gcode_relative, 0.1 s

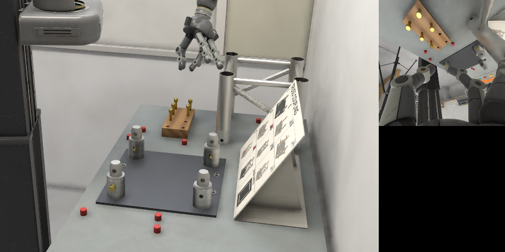R 448 277 238, -30 -42 -85, 58 -79 19, 30, tips 0 -28 176, 30 125 157, 0 24 178, -30 124 157. Base. Camera 237 -1446 775, 12 91 -41, 99 -11 4

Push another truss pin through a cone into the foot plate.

G91 G1 X-5.4 Y0.0 Z-8.7 A-0.3 B0.8 C1.7 S30.4
